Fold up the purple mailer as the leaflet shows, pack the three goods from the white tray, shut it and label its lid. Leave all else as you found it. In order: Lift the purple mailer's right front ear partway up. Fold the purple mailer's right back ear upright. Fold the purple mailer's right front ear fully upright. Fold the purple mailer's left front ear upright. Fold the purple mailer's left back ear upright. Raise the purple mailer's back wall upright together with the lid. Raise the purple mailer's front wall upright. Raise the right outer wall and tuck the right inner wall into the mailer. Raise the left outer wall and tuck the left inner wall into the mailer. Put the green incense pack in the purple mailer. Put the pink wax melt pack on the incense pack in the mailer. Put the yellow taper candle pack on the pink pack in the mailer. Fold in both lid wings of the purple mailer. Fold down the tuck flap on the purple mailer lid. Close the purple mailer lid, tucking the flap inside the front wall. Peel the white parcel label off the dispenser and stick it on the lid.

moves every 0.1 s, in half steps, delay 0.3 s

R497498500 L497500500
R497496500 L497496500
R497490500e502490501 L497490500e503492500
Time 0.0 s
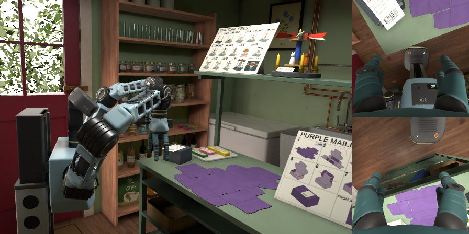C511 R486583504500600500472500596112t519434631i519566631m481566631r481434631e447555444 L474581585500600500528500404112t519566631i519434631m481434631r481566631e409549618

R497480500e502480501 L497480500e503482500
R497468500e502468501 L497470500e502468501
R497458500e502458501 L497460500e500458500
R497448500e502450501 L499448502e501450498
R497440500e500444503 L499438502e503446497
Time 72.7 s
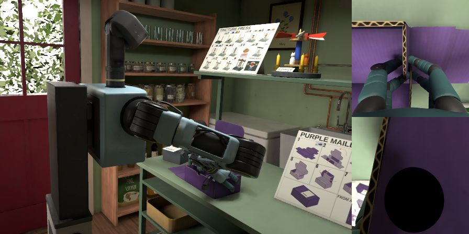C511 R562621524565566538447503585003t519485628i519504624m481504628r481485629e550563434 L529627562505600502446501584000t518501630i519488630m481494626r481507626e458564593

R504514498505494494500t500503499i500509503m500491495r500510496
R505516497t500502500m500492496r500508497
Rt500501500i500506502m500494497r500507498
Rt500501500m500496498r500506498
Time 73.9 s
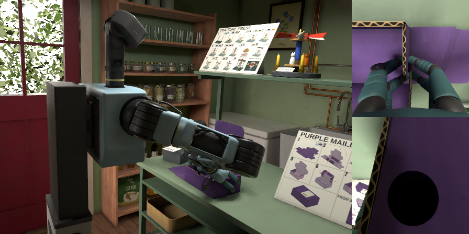C511 R562622524566565538447505584019t519483630i519518629m481504628r481482630e550563435 L529627562505600502446501584000t518501629i519488630m481494626r481507626e458564593

Rt500498500i500502500m500502500r500498500
Rt500496500i500504500m500504500r500496500
Rt500491500i500509501m500512501r500492500
Rt500489501i500509502m500525502r500488501
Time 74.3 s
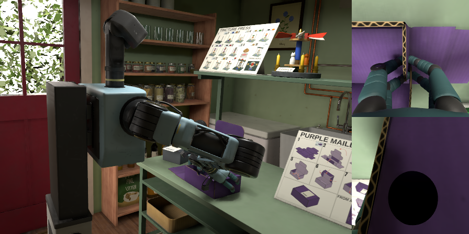C511 R562622524565565538447505584020t519482630i519519629m481505628r481482630e550563435 L529627562505600502446501584000t518501629i519488630m481494626r481507626e458564593

Rm500528501r500491501
Ri500505501m500518501
R505514497m500507500
Rm500499501
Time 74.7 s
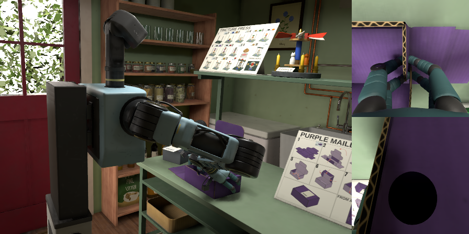C511 R562622524565566538446504584034t519475630i519525630m481515630r481475630e550563434 L529627562505600502446501584000t518501630i519488630m481494626r481507626e458564593

hold
R505516497i500501500
R505520497
hold
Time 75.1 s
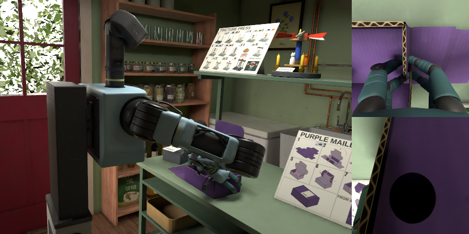C511 R562622524565566538446504584043t519470631i519530631m481532631r481470631e550563434 L529627562505600502446501584000t518501630i519488630m481494626r481507626e458564593

R505522497
hold
hold
hold
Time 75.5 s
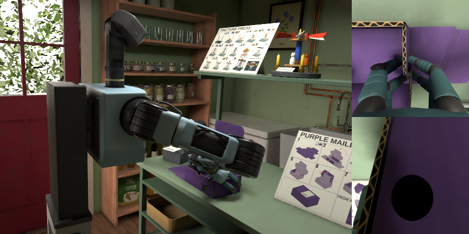C511 R562622524564566538446504584044t519470631i519530631m481530631r481470631e550563434 L529627562505600502446501584000t518501630i519488630m481494626r481507626e458564593

hold
R508506494509496492500
R508496494511496494500
R507484495508496499500e503488481
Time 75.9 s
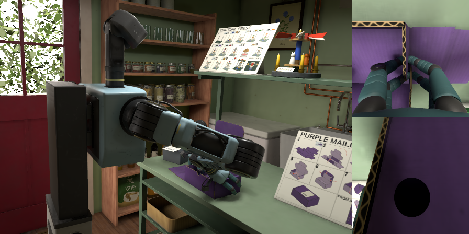C511 R561623525564567538446504584044t519470631i519530631m481530631r481470631e550564435 L529627562505600502446501584000t518501629i519488630m481494626r481507626e458564593

R505474494505498507500e507476480
R502464491497498519500
R498458490485498532500
R491450489471498549500
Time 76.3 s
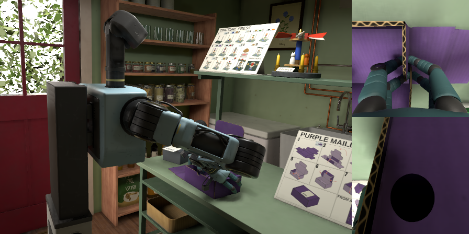C511 R562622524564566539446503584045t519470631i519532631m481530631r481470631e550563434 L529627562505600502446501584000t518501630i519488630m481494626r481507626e458564593

R484446491462498559500i500498500
R485456495468498549500
hold
R493490502i500499500
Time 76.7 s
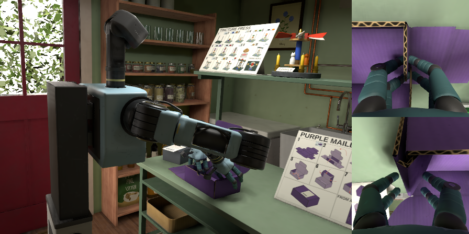C511 R561615522549581532445500584046t519470631i519532631m481530631r481470631e552556432 L530627561505600502446501584000t518501630i519488629m481494626r481507626e458564593

hold
hold
hold
hold
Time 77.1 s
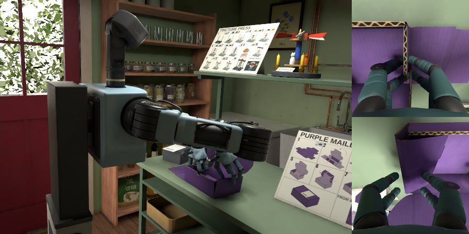C511 R559611521534591522445500583044t519470631i519530631m481530631r481470631e553551434 L530627561505600502446501584000t518501630i519488629m481494626r481507626e458564593

R500508518504500495500t500505500i500495500m500495500r500505500
R500516534508500491500
R504526532510500485500i500495500m500495500
R507530519511500481500t500499500i500495500m500494500r500505500
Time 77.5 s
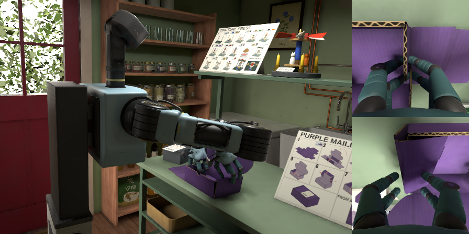C511 R559610521534591523445500583044t519470631i519530631m481530631r481470631e553551434 L530627561505600502446501584000t518501630i519488629m481494626r481507626e458564593

R510532504515500473500i500499500m500494500r500505500
R508530497520500467500i500501500m500494500r500499500
R507528492523500467500m500494500r500499500
R504524493523500467500m500494500e494522482
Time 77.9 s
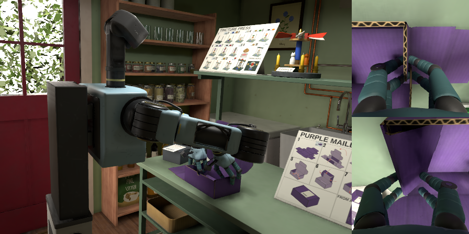C511 R560614526542586528445500583036t519473631i519525631m481524631r481474631e553554437 L530627561505600502446501584000t518501630i519488629m481494626r481507626e458564593

R501520493519500472500m500494500e495520485
R501516493515500476500m500494500
R502510491510500485500m500494500
R504504493506500490500t500501500i500498500m500498499r500502500
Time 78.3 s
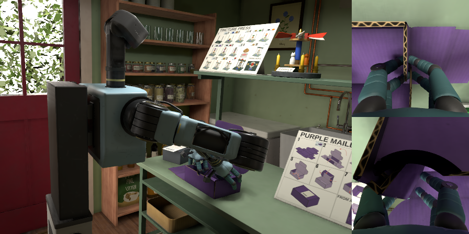C511 R562618525557573538445500584039t519472631i519527631m481518631r481474631e552558434 L530627561505600502446501584000t518501630i519488629m481494626r481507626e458564593

Rt500510498i500484496m500485494r500516496
R503500497t500520494i500470488m500472484r500530488
Rt500525490i500463481m500464476r500536481
Rt500517492i500473485m500470479r500526485
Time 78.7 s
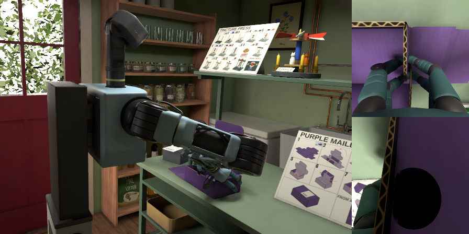C511 R562620524564565542445500583038t519472631i519526631m481515632r481475631e551561432 L530627561505600502446501584000t518501630i519488629m481494626r481507626e458564593

Rt500515494i500479489m500468479r500529484
Rt500514495
Ri500480489
Rm500468477
Ri500479488r500529483
Ri500479487
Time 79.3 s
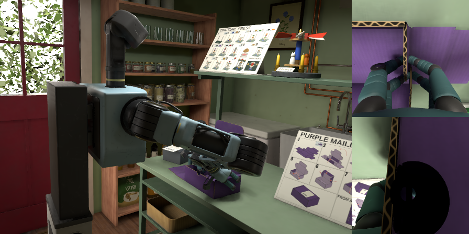C511 R562620524564565542445500584003t519487627i519507626m481506629r481488628e551561432 L530627561505600502446501584000t518501630i519488629m481494626r481507626e458564593

R501502498503500500500t500510496i500485492m500473483r500523488
R501508498504500498500t500507498i500489495m500477487r500519491
R501512498506500500500t500505499i500492497m500480489r500516493
R503518497507500501500t500504499i500494498m500482490r500513494
R503522497t500503499i500496498m500483491r500512495
R503526497t500503499i500497499m500485493r500510496
R503528497t500502499i500498499m500486493r500509496
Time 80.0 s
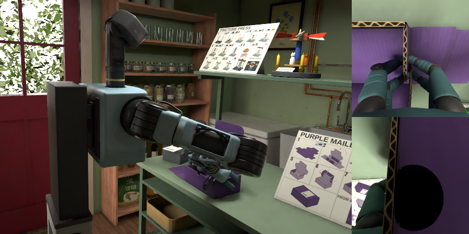C511 R562620524564564543445499584004t519487628i519507626m481507630r481487629e551561432 L530627561505600502446501584000t518501630i519488629m481494626r481507626e458564593

Rr500509497
Rt500502500i500499500m500487494r500509497
Rr500509497
hold
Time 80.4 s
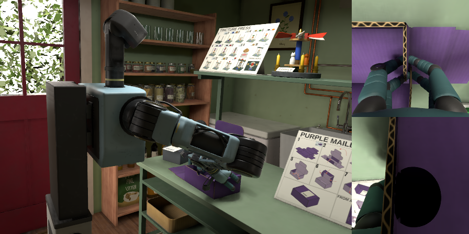C511 R562620524564564543446497584005t518486628i519507627m481507630r481487629e551562431 L529627561505600502446501584000t518501630i519488630m481494626r481507626e458564593

Rm500488494r500508497
hold
Rt500502499
Ri500499500m500491496r500506498
Rt500501500i500499500m500497499r500502500
R504522498t500499500i500501500m500501500r500499500
Rt500497500i500503500m500503500r500497500
Rt500495500i500506500m500505500r500495500
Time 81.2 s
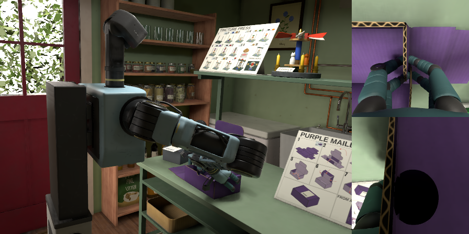C511 R562621524563565543446497584007t518485629i519508627m481507630r481486629e551562431 L529627561505600502446501584000t518501630i519488629m481494626r481507626e458564593

Rt500484501i500518502m500524500r500484501
Rt500487501i500518503m500521500r500486501
Rt500491501i500516503m500517500r500490501
Rm500507500
